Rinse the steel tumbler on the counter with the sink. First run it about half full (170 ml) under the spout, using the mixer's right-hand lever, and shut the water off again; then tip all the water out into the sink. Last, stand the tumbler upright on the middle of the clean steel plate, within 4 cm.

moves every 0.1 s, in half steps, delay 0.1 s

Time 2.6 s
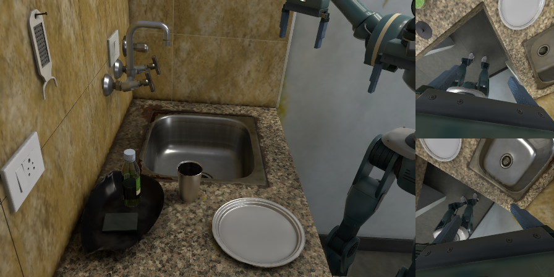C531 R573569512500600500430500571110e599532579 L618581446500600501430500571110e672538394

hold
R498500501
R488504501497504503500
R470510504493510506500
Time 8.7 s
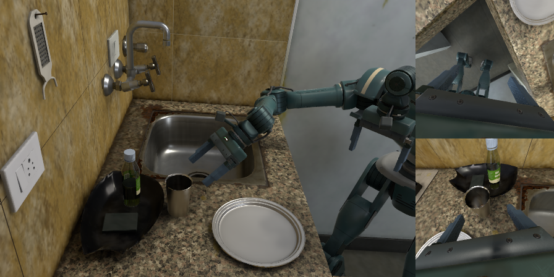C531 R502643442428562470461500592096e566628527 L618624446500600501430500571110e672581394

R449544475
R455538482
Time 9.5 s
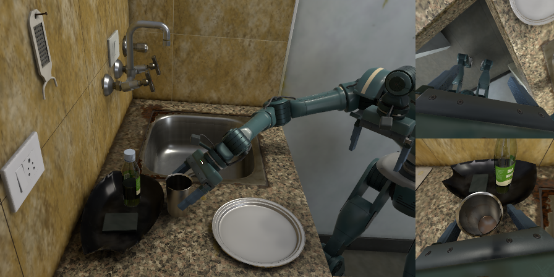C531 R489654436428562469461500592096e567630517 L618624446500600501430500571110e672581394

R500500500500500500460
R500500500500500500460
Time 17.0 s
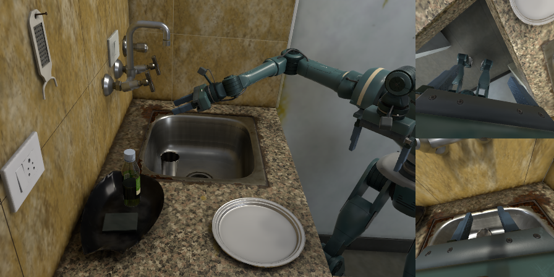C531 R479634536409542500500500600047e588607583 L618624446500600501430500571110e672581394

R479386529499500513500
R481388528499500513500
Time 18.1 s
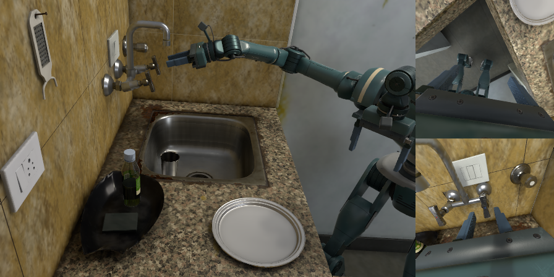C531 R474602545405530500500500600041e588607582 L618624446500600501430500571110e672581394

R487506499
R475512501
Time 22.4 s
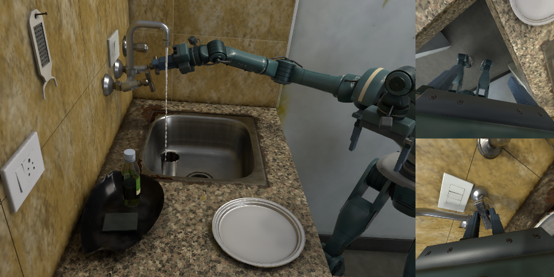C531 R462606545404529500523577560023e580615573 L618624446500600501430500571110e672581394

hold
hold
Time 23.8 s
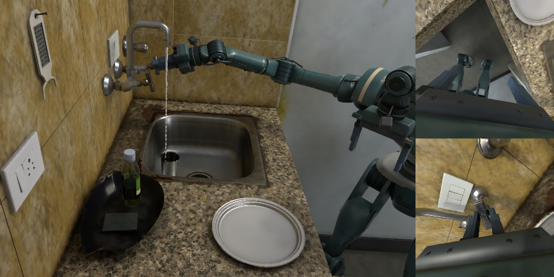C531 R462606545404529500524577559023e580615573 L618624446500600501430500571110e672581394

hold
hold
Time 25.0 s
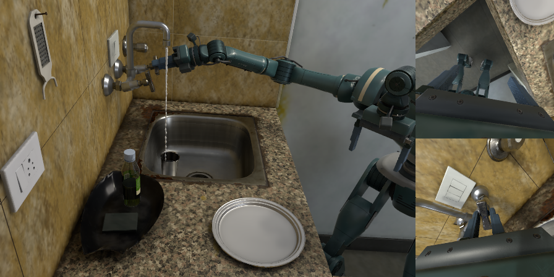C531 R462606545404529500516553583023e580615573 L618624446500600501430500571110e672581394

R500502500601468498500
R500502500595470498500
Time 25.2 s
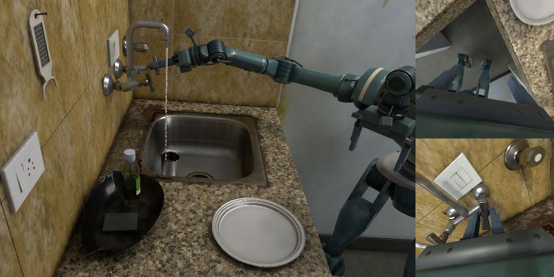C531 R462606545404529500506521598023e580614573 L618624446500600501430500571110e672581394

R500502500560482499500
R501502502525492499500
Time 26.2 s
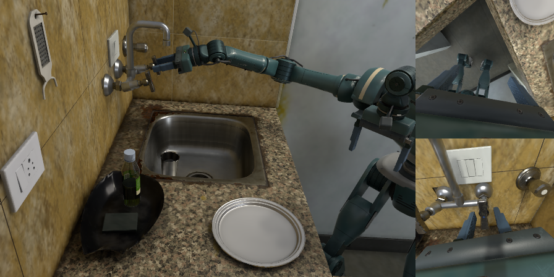C531 R462606545405530500496487599042e580614573 L618624446500600501430500571110e672581394

R523494500494502500500
R538502495491502498500
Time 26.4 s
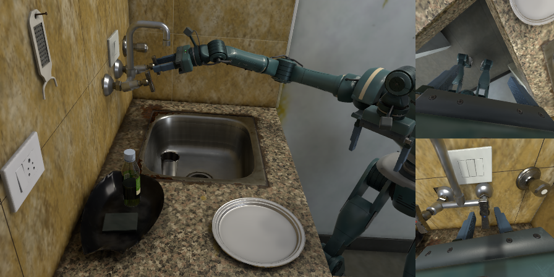C531 R463606545404530500497488599042e582613575 L618624446500600501430500571110e672581394

R549518488489504497540
R545550483490504493540
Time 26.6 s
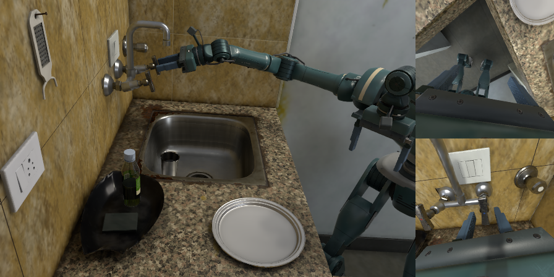C531 R468606544405530500498492600042e585610580 L618624446500600501430500571110e672581394

R535580477493502490540
R528602473496500487540
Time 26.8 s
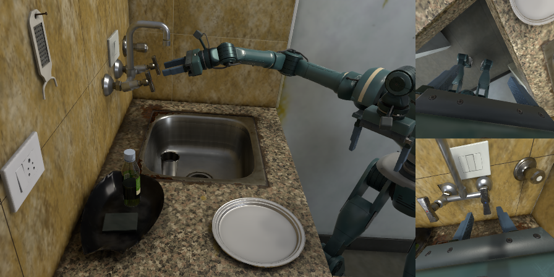C531 R472610543405532501499495600056e587608581 L618624446500600501430500571110e672581394

R525610470498500486500
R525614470498500486500
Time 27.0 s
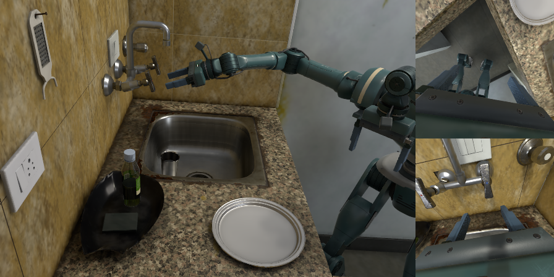C531 R475624540407538500499497600078e588607582 L618624446500600501430500571110e672581394

R525614470498500486500
R525614470498502486500
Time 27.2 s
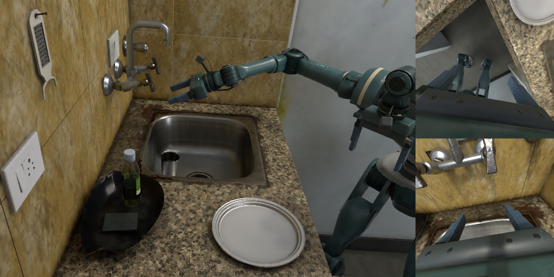C531 R478636536409542500499497600096e587608581 L618624446500600501430500571110e672581394

R525614470498502486500
R525614470498500486500
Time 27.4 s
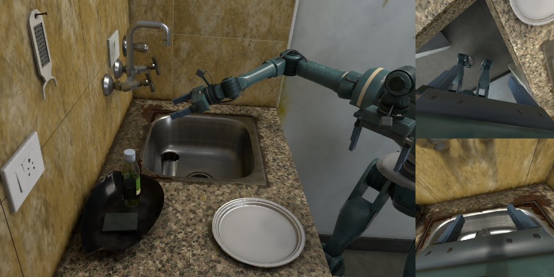C531 R480648533411546500500498600096e586611580 L618624446500600501430500571110e672581394

R525612472498500486500
R523608473498502486500
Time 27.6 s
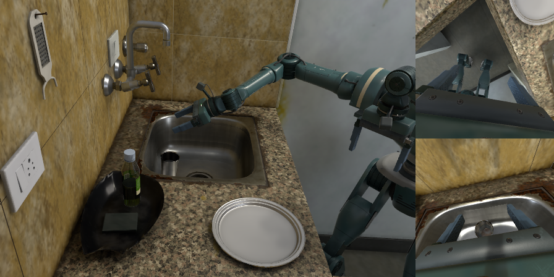C531 R483660530414551500499499600096e584614578 L618624446500600501430500571110e672581394

R522600475499502488500
R517574480499500490500
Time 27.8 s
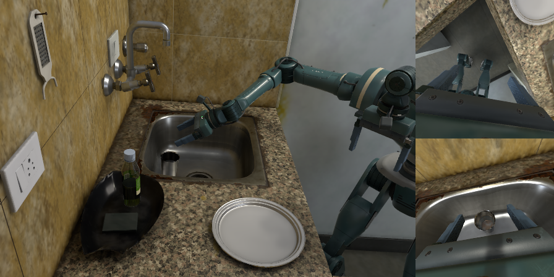C531 R485671527416555500500500600096e582618576 L618624446500600501430500571110e672581394

R511546488
R505520495
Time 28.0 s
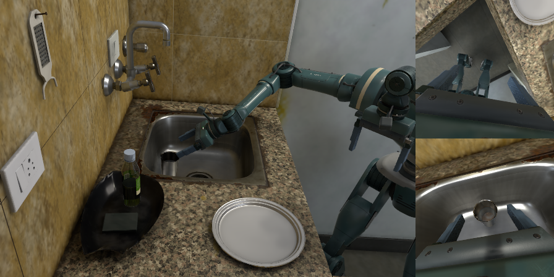C531 R487678525418557500500500600096e582620575 L618624446500600501430500571110e672581394

R501508498499500498500
R500500500
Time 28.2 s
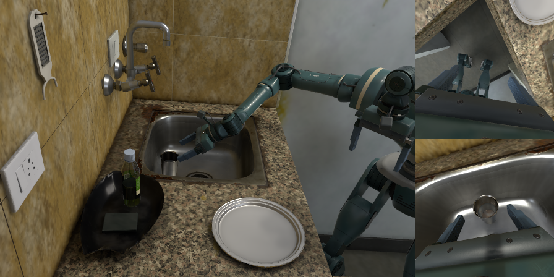C531 R487679525418558500500500600096e581621574 L618624446500600501430500571110e672581394

hold
hold
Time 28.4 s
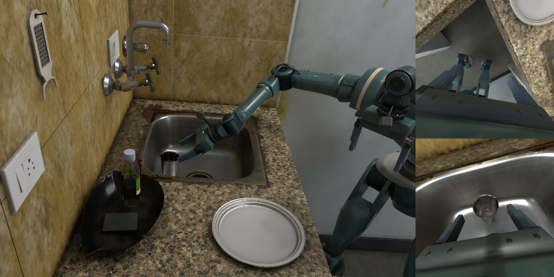C531 R487680524419558500500500600096e581620574 L618624446500600501430500571110e672581394

hold
R494508502
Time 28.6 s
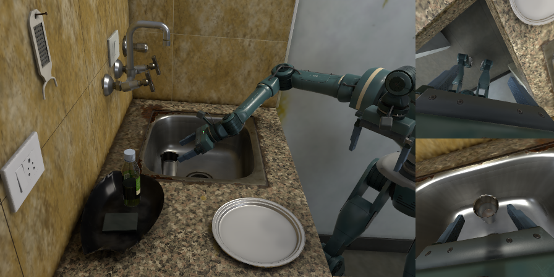C531 R487679525419558500500500600096e581620574 L618624446500600501430500571110e672581394

R488518501
R480536502
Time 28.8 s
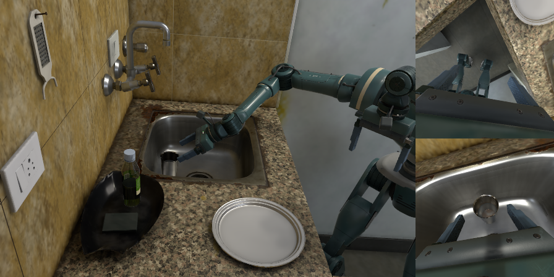C531 R486680525419558500500500600096e581622574 L618624446500600501430500571110e672581394

R471548500
R463556502e484536465
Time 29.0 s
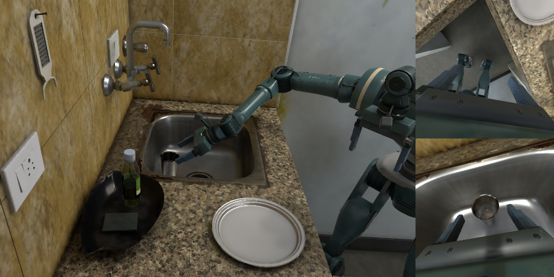C531 R484685525419558500500500600096e580626571 L618624446500600501430500571110e672581394

R461554501
R465540500
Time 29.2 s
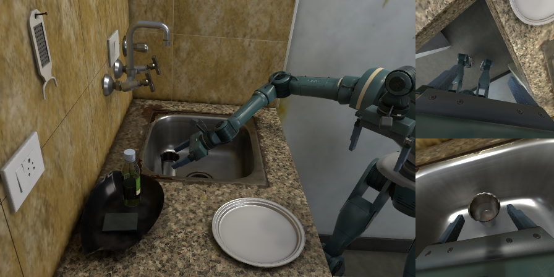C531 R480691525419558500500500600096e578629567 L618624446500600501430500571110e672581394

R473532501
R480520502
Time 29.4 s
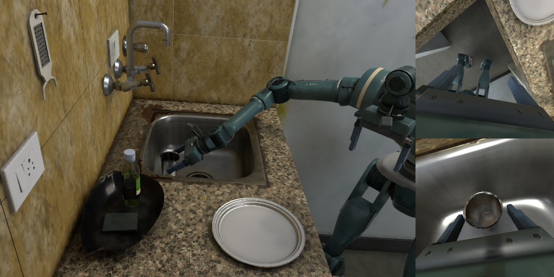C531 R476695525419558500500500600096e577632564 L618624446500600501430500571110e672581394

R487512499
R494504500
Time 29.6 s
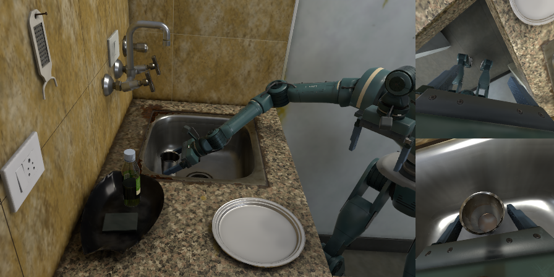C531 R474697525419558500500500600096e576634562 L618624446500600501430500571110e672581394

hold
hold
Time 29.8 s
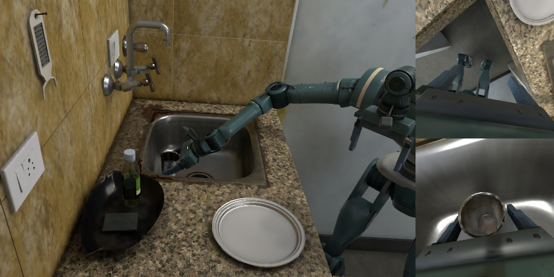C531 R473697525419558500500500600096e576634562 L618624446500600501430500571110e672581394

R500500500500500500460
R500500500500500500460
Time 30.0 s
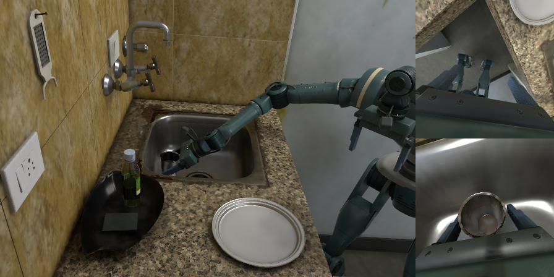C531 R473697525419558500500500600096e576634562 L618624446500600501430500571110e672581394

R500500500500500500460
R500500500500500500460
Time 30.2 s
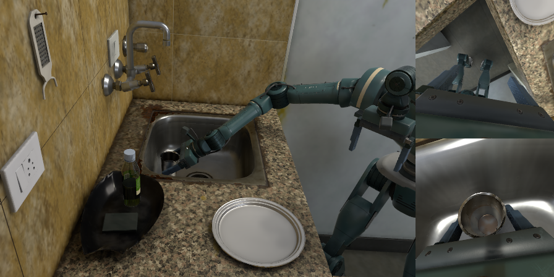C531 R473697525419558500500500600079e576634562 L618624446500600501430500571110e672581394

R500500500500500500460
R500500500500500500460
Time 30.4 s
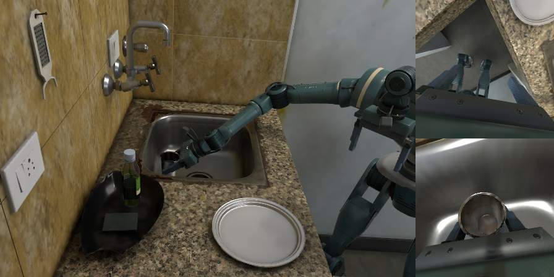C531 R473697525419558500500500600068e576634562 L618624446500600501430500571110e672581394

R500500500500500500490
R500500500500500500490
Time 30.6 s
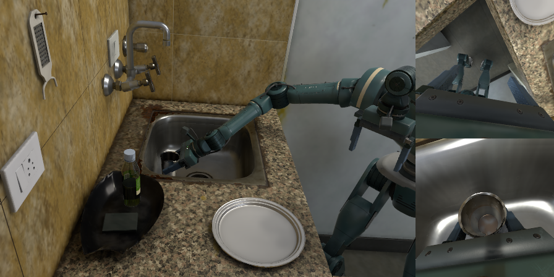C531 R473697525419558500500500600067e576634562 L618624446500600501430500571110e672581394

R500500500500500500490
hold
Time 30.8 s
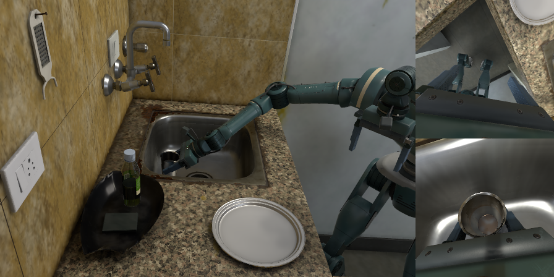C531 R473697525419558500500500600067e576634562 L618624446500600501430500571110e672581394

hold
hold
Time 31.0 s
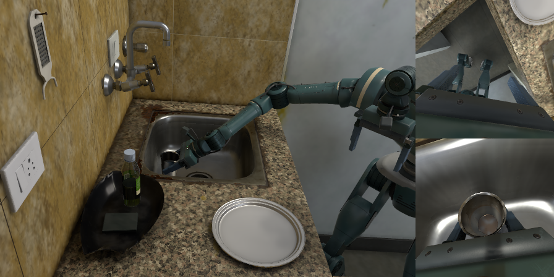C531 R473697525419558500500500600067e576634562 L618624446500600501430500571110e672581394

hold
R504490501
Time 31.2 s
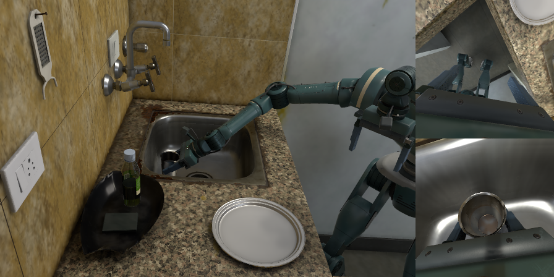C531 R473697525419558500500500600067e576634562 L618624446500600501430500571110e672581394

R508476500
R515450494492506502500
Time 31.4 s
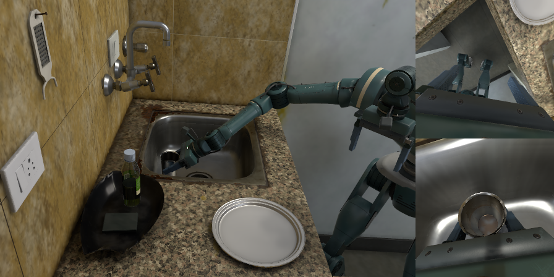C531 R474696525419558500500500600067e577633563 L618624446500600501430500571110e672581394

R525430485480512504500
R535418477468522505500
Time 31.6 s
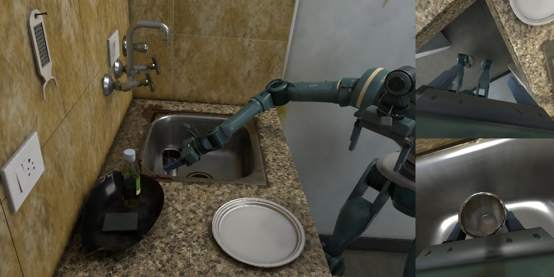C531 R476690524418558500503504600067e578629566 L618624446500600501430500571110e672581394

R540414472459528508500
R542414465450532508500
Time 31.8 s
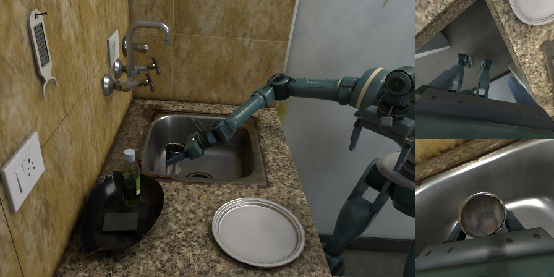C531 R480681521417556500511517598067e579625570 L618624446500600501430500571110e672581394

R541420468448534509500
R532434474450534506500
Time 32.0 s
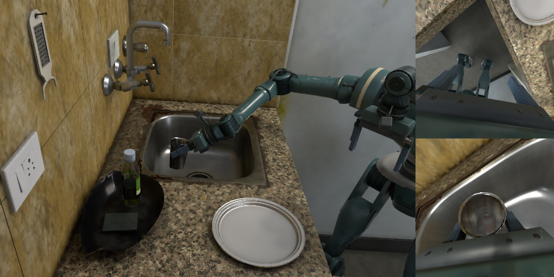C531 R485673518416554499522535591067e580622572 L618624446500600501430500571110e672581394

R522454481449532504500
R512476490449532502500
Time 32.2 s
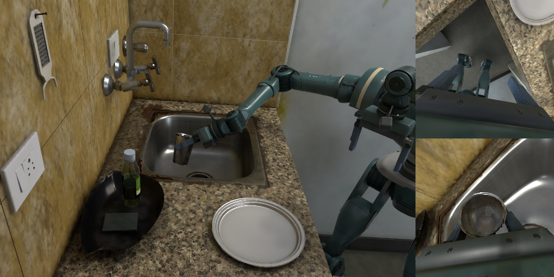C531 R488668516415552500529547583067e580621573 L618624446500600501430500571110e672581394

R505492496449530502500
R500498500449530502500
